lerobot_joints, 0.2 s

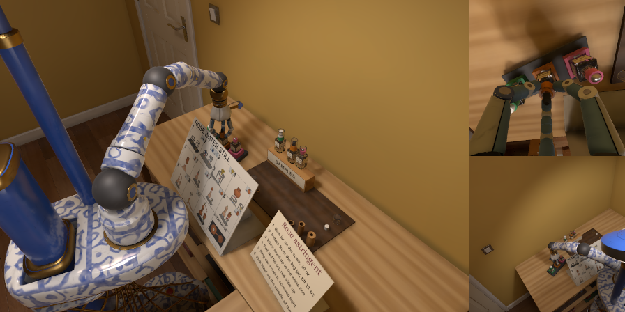R joints -57 59 -17 65 17 58 151, 459 443 99, 0 0 -100, -39 -92 0, 25, tips 0 -20 147, 17 10 146, -19 10 147. Torso joints 571. Base. Camera 217 -645 978, 19 71 -68, 96 -29 -4
{"j1.pos": -56.9, "j2.pos": 59.2, "j3.pos": -17.0, "j4.pos": 65.3, "j5.pos": 17.2, "j6.pos": 57.6, "j7.pos": 151.4, "grip.pos": 18, "thumb_x.pos": 0.0, "thumb_y.pos": -20.1, "thumb_z.pos": 146.5, "index_x.pos": 16.8, "index_y.pos": 10.5, "index_z.pos": 146.2, "middle_x.pos": -18.9, "middle_y.pos": 10.1, "middle_z.pos": 146.8, "t1.pos": 570.9, "forward.pos": 0.0, "left.pos": 0.0, "turn_left.pos": 0.0}

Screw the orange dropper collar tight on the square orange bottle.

{"j1.pos": -56.9, "j2.pos": 59.2, "j3.pos": -16.9, "j4.pos": 65.5, "j5.pos": 17.1, "j6.pos": 57.5, "j7.pos": 151.1, "grip.pos": 21, "thumb_x.pos": 0.0, "thumb_y.pos": -24.1, "thumb_z.pos": 146.5, "index_x.pos": 20.3, "index_y.pos": 12.5, "index_z.pos": 146.2, "middle_x.pos": -22.5, "middle_y.pos": 12.1, "middle_z.pos": 146.8, "t1.pos": 570.9, "forward.pos": 0.0, "left.pos": 0.0, "turn_left.pos": 0.0}
